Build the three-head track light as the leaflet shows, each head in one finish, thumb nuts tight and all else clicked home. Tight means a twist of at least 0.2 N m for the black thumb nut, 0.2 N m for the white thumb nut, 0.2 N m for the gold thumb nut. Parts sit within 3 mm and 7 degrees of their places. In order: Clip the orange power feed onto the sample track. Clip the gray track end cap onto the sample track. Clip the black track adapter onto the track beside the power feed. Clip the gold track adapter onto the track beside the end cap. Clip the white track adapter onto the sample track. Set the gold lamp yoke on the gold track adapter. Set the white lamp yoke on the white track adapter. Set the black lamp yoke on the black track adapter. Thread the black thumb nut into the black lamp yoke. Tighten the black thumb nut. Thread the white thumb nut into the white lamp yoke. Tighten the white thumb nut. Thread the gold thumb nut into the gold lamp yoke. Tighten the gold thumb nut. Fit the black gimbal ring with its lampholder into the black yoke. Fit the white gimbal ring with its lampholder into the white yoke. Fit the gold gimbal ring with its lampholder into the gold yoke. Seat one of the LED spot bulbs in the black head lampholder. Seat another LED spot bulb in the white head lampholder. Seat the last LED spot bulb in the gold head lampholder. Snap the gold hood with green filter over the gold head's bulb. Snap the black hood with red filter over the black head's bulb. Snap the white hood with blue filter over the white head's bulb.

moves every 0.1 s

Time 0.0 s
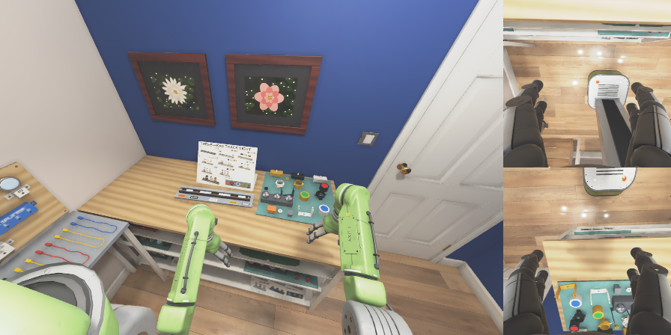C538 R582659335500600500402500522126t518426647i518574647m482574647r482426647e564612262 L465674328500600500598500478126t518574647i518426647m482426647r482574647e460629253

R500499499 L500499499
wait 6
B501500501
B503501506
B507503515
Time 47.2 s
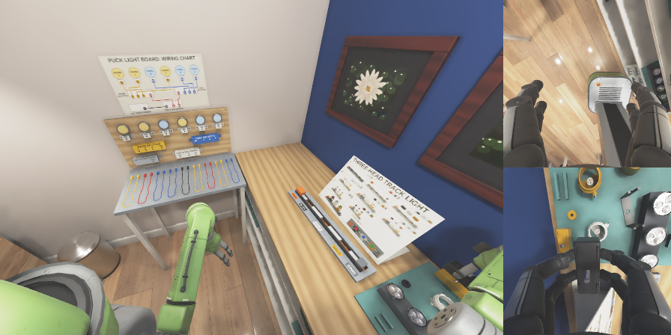C538 R673647300510599503405510469029t518479645i518524646m482524646r482479646e606609259 L465673328499600500597501478126t518574647i518426647m482426647r482574647e460628253

R460479537
R460479537500499502500
R459480536
R460484536
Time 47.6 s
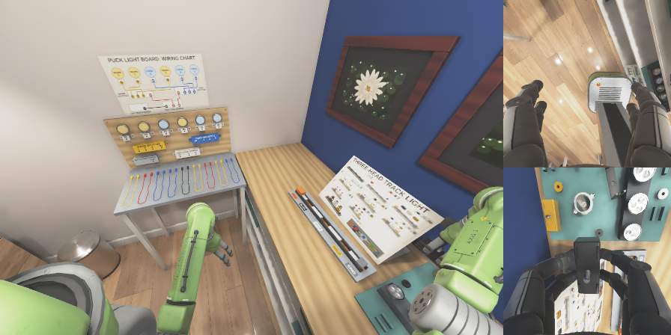C538 R657639315509600503406509468029t518479645i518524646m482524646r482479646e599605265 L465673328499600500597501478126t518574647i518426647m482426647r482574647e460628253

R460494536
R460504536
R460512535500499501500
R461516535
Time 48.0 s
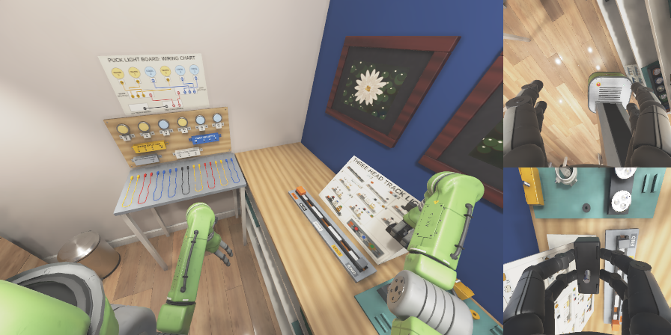C538 R641642331508600502406508468029t518479645i518524646m482524646r482479646e592606272 L465673328500600500597500478126t518574647i518426647m482426647r482574647e460628253

R461517535
R461517535
R461517535
R461517535
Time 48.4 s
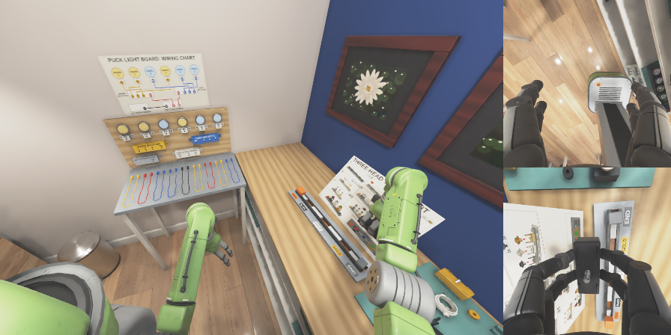C538 R625650346508600502406508467029t518479645i518524646m482524646r482479646e586611280 L465673328500600500597500478126t518574647i518426647m482426647r482574647e460628253

R461517534501499501500
R461518534
R462517534
R464516533
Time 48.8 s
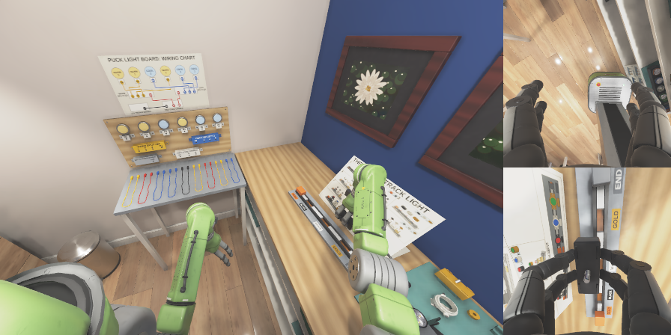C538 R609658361507600502406507467029t518479645i518524646m482524646r482479646e579612288 L465673328500600500597500478126t518574647i518426647m482426647r482574647e460628253

R468513528
R473511523
R480508517
R486505512i500453471r500543474
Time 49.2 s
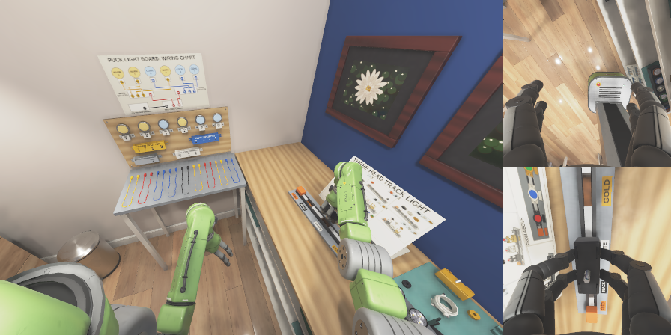C538 R599663370507600502406507467029t518479645i518524646m482524646r482479646e575610294 L465673328500600500597500478126t518574647i518426647m482426647r482574647e460628253

R493502506
R498500501
hold
hold
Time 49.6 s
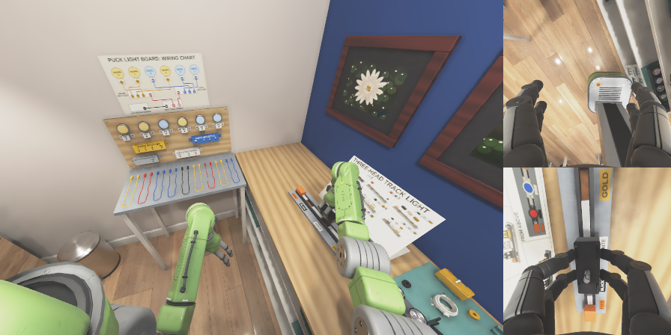C538 R598663371507600502406507467029t518479645i518524646m482524646r482479646e574610296 L465673328500600500597500478126t518574647i518426647m482426647r482574647e460628253

hold
hold
hold
R500498498
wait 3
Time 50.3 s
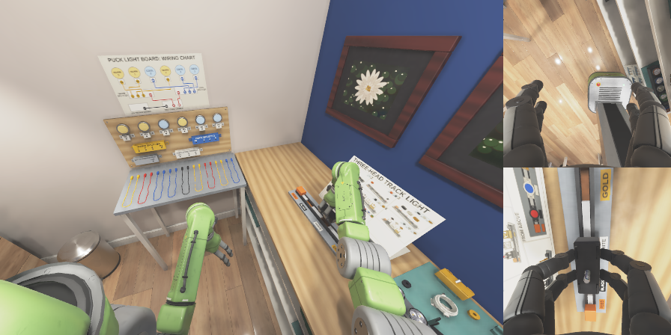C538 R598663371507600503406507467029t518479645i518524646m482524646r482479646e574610295 L465673328500600500597500478126t518574647i518426647m482426647r482574647e460628253

hold
R500499499e500499500 Le500509504
Re500494502 Le500516506
Re500493501 Le500517506
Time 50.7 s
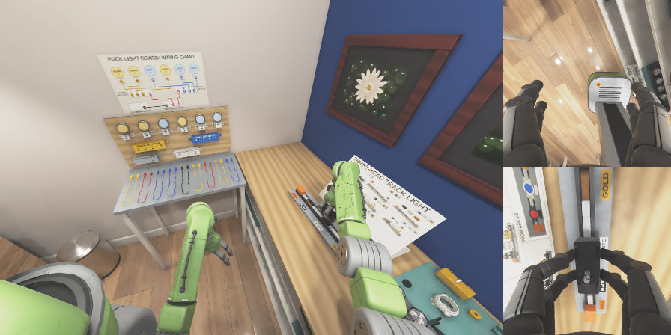C538 R598662371507600503406507467029t518479645i518524646m482524646r482479646e574608295 L465672328500600500597500478126t518574647i518426647m482426647r482574647e460630253

hold
hold
hold
hold
hold
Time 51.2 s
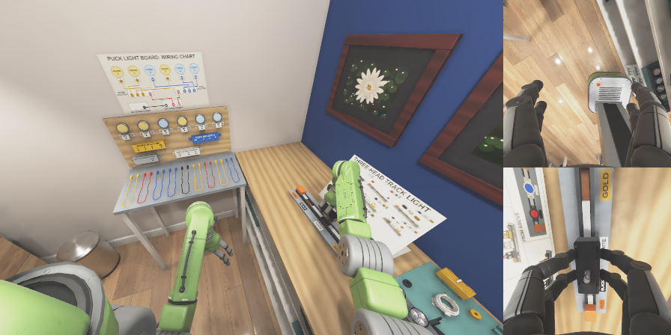C538 R598662371507600503406507467029t518479645i518524646m482524646r482479646e574607295 L465671328500600500597500478126t518574647i518426647m482426647r482574647e460632254

B505503500
B516509500
B528517500
B537523501
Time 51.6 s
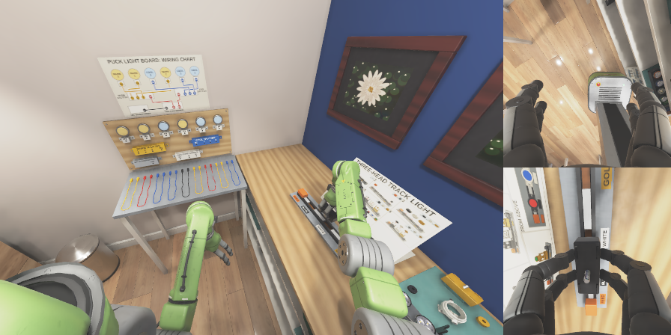C537 R597661373506600503406507467029t518479645i518524646m482524646r482479646e574607296 L465671330499600501597501478126t518574647i518426647m482426647r482574647e460632255

B543526501
B543526501
B538523500
R501497495500500500500 B528517500
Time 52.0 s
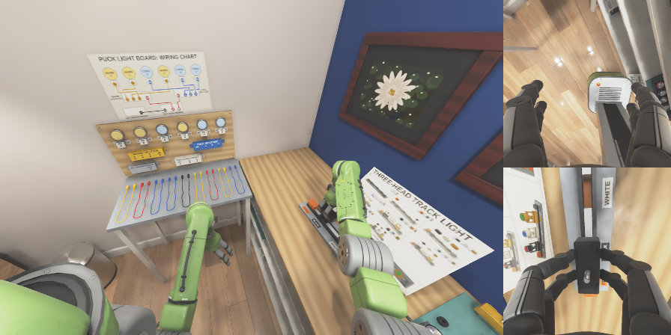C538 R598662370507600502406507467029t518479645i518524646m482524646r482479646e575607291 L466672327500600500597500478126t518574647i518426647m482426647r482574647e462631250

B516509500
hold
hold
hold
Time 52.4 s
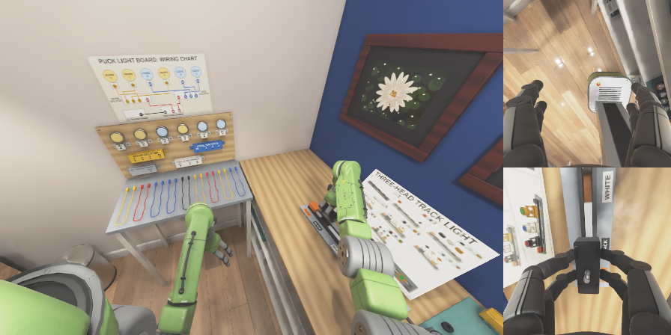C538 R598661371507600502406507467029t518479645i518524646m482524646r482479646e574607296 L465671328500600500597500478126t518574647i518426647m482426647r482574647e460631254

hold
hold
hold
hold
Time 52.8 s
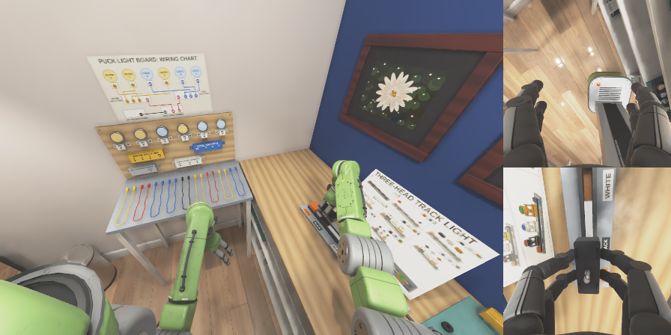C538 R598662371507600502406507467029t518479645i518524646m482524646r482479646e574607295 L466672328500600500597500478126t518574647i518426647m482426647r482574647e460631254

hold
hold
hold
R500508499
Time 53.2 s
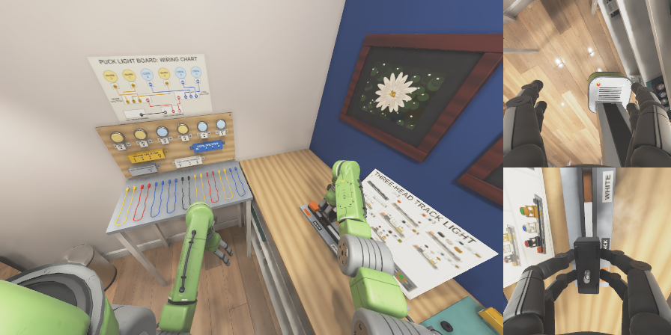C538 R598662372507600502406507467029t518479645i518524646m482524646r482479646e574607296 L465671328500600500597500478126t518574647i518426647m482426647r482574647e460632255

R500517499
R500519499
R500515499
R499508498
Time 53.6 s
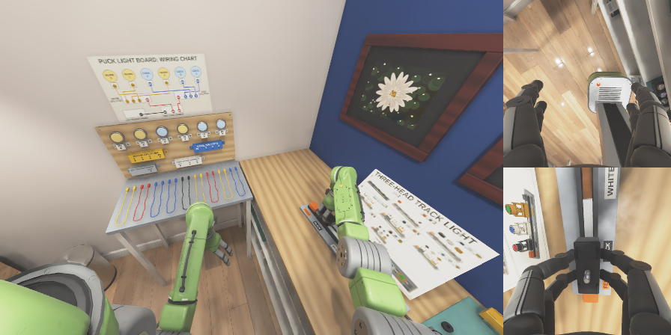C538 R598669371507600502406507467029t518479645i518524646m482524646r482479646e574609295 L465671328500600500597500478126t518574647i518426647m482426647r482574647e460632254

R499502498
Ri500452470m500455475r500543475
hold
hold
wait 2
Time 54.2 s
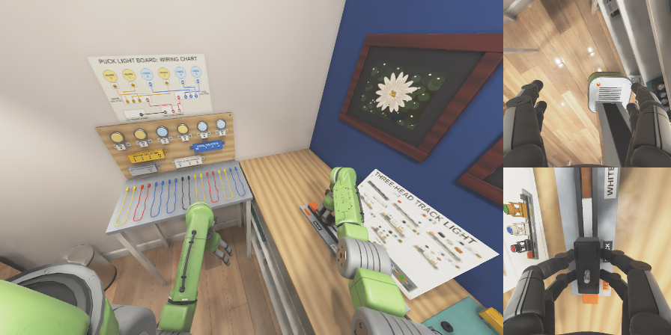C538 R598670371507600502406507467029t518479645i518524646m482524646r482479646e574610295 L465671328500600500597500478126t518574647i518426647m482426647r482574647e460632254

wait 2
R500501498500499500500
R500504498500498499500
R500507498
R499509499
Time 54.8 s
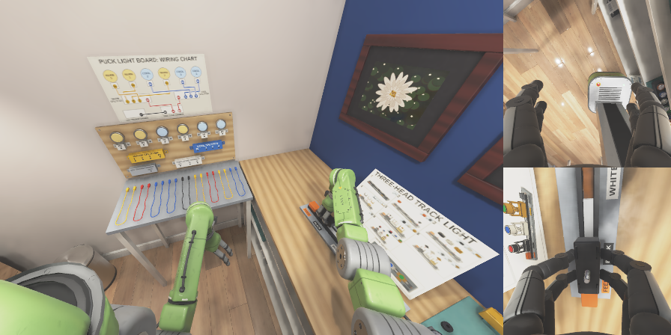C538 R598672371508600502407508465029t518479645i518524646m482524646r482479646e574611295 L465671328500600500597500478126t518574647i518426647m482426647r482574647e460632254

R500509499
R500510499
R500512498
R500514498
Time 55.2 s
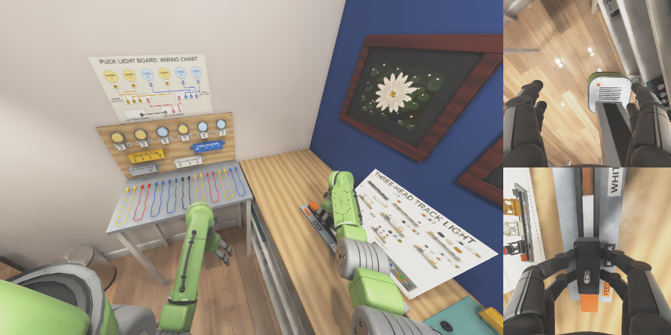C538 R598674372508600503407508465029t518479645i518524646m482524646r482479645e574611296 L466671328500600500597500478126t518574647i518426647m482426647r482574647e460632255

R500518498
R500521498i500453473r500544474
R500518498
R500517497499500500500
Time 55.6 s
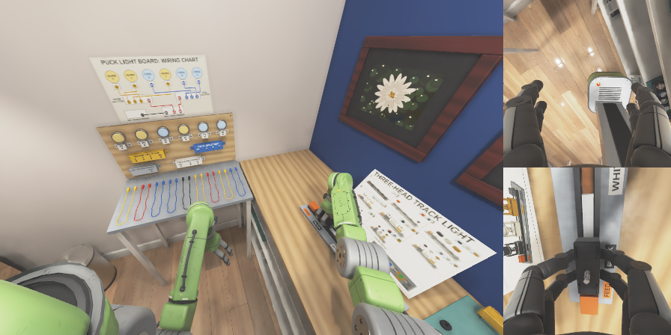C538 R599676373508600504407509465029t518479645i518524645m482524645r482479645e575611298 L466671329500600500597500478126t518574647i518426647m482426647r482574647e461632256

R500511497
R500504497
R500500498
R500496498
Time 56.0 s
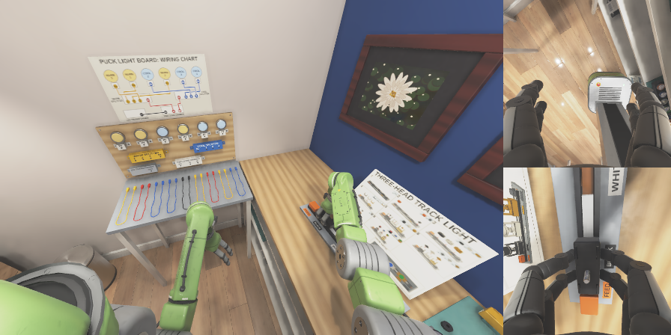C538 R598675372508600502407508465029t518479645i518524646m482524645r482479645e574611295 L466671328500600500597500478126t518574647i518426647m482426647r482574647e460632255

hold
R500496498
hold
hold
R499498498t500525489i500462482m500464483r500535482
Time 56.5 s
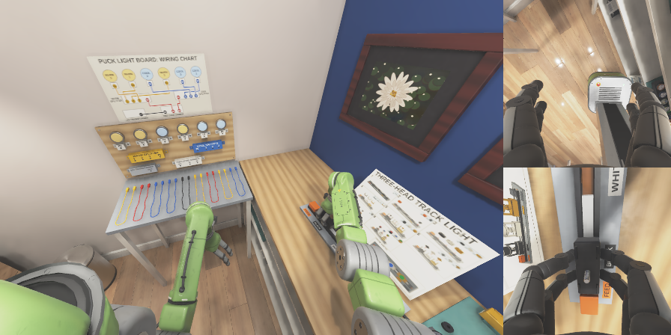C538 R598675371508600502407508465029t518479645i518524646m482524646r482479645e574612294 L465671328500600500597500478126t518574647i518426647m482426647r482574647e460631254

R499500498t500509497i500486496m500486496r500513496
Rt500499500i500500501m500500501r500500501
Rt500499500i500501500m500501500r500499500
R500501498t500499500i500501500m500501500r500499500
R500499498t500499499i500502499m500502499r500499499
